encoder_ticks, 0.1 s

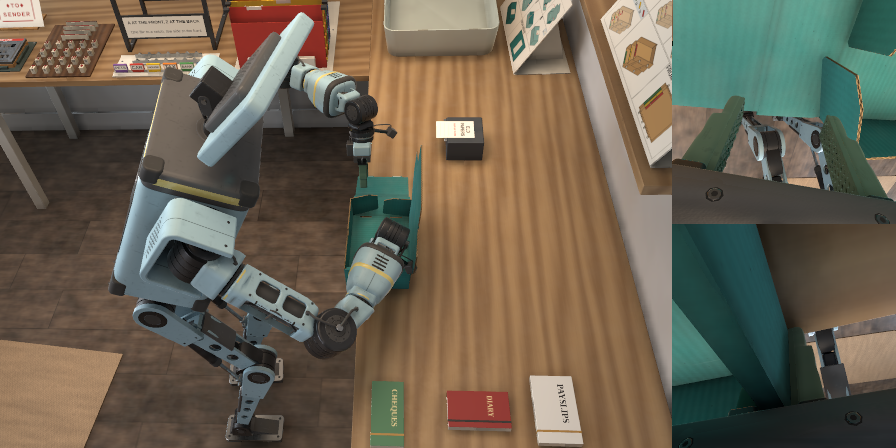R joints 81 22 -73 93 79 -100 73, 406 -77 781, -36 4 -93, -10 -100 0, 9. L joints 71 62 -57 116 84 -77 42, 424 255 835, -1 -34 -94, -7 -94 34, 60. Torso joints 414. Base. Camera 414 -1178 2265, -4 66 -75, 100 -2 -7
2968,2304,1221,3109,2942,906,2877,9,2860,2756,1400,3368,2999,1169,2528,60,414,0,0,2048

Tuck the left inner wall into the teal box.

2961,2297,1223,3079,2969,896,2857,0,2857,2710,1384,3365,2958,1172,2563,60,414,0,0,2048
